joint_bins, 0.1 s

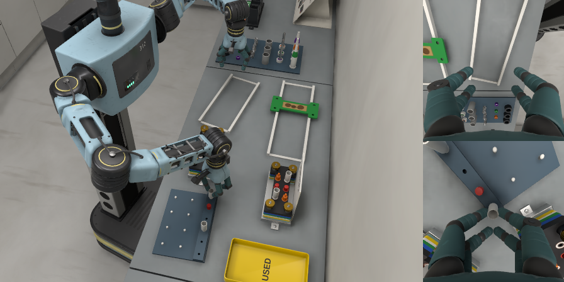R joints 87 35 -102 98 85 -77 -97, 470 -120 57, 0 0 -100, -94 34 0, 13, tips 18 -15 131, 19 14 131, -19 7 129, -19 -9 129. L joints 111 104 -104 140 -88 98 -129, 296 355 171, 0 0 -100, -96 -27 0, 67, tips 19 41 131, 19 -41 131, -19 -41 131, -19 41 131. Torso joints 731. Base. Camera 798 -768 1115, -31 58 -75, 88 47 1

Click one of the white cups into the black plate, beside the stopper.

128 128 128 128 128 128 128 0 128 128 127 128 128 128 128 128 128 128 128 128 128 128 128 128 128 128 128 154 128 128 128 128 128 128 128 128 128 128 128 128 128 128 128 128
